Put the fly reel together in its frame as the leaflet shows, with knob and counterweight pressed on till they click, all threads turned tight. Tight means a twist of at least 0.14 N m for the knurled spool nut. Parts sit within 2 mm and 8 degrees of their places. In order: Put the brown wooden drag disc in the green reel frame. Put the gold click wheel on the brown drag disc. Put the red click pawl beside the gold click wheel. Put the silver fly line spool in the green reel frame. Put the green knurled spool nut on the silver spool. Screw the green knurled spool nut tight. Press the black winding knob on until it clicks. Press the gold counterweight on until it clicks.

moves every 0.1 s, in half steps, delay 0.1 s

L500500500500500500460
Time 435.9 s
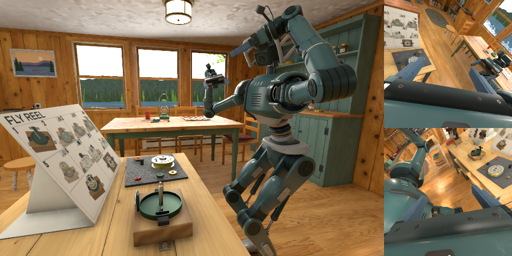C510 R540488511514543411403522496110e536530598 L544459444422543545539476589110e590492369

R499500513 L493510494499496498460
R495500534 L484526485496492495460
R494500558 L472544472493486494460
R492500576 L460558462492482490460
R493500573 L455568455489480489460
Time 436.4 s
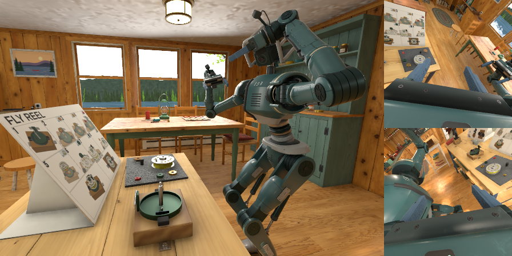C510 R539488521514542410403522496110e540532602 L539466439420547538531477593077e595494368

R494502558 L452574452489476489460
R495502534 L454574451489476489460
L453572449489476487460
L453574449489476487467
L454574451489476489500
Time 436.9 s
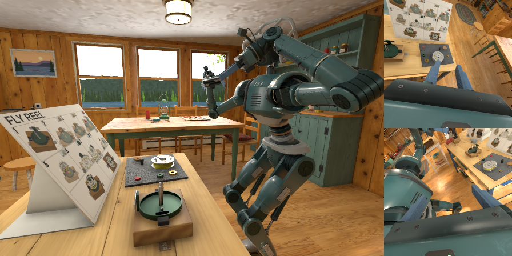C510 R538488531514543411403522496110e547533608 L526486426421559515508485599032e605496367

L454574451489476489500
L454572451489476487500
R500500500 L455572453489476487500
L457568454489478489500
L465556462491482493500
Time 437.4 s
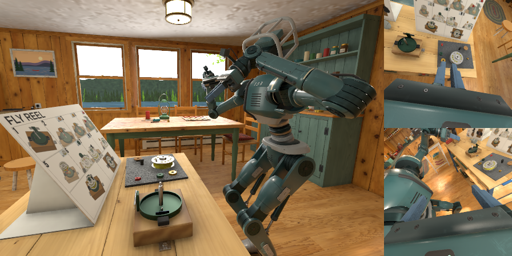C510 R537488531514543411403522496110e547533608 L514506413427568492485495599013e601501368

L474542471493486494500
L485524482497490497500
L493510494
hold
hold
